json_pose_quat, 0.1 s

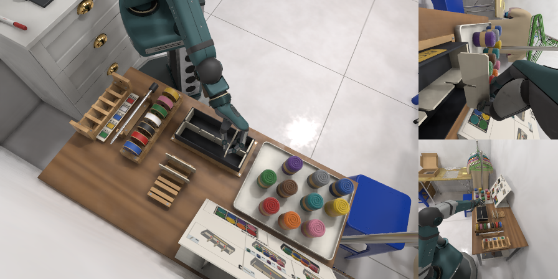R -12 710 897, 42 57 -71, -74 67 9, 0, tips 15 38 124, 22 51 125, 5 51 124. Base. Camera 193 927 1632, -20 -33 -92, -93 37 7
{"arm": {"position": [-0.012, 0.710, 0.897], "rotation": [0.329, -0.360, 0.851, 0.194], "gripper": 0.000, "thumb": [0.015, 0.038, 0.124], "index": [0.022, 0.051, 0.125], "middle": [0.005, 0.051, 0.124]}, "base": [0.000, 0.000, 0.000]}

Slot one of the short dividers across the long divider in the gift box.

{"arm": {"position": [-0.012, 0.710, 0.895], "rotation": [0.336, -0.363, 0.847, 0.197], "thumb": [0.017, 0.051, 0.119], "index": [0.020, 0.043, 0.121], "middle": [0.005, 0.046, 0.122]}}
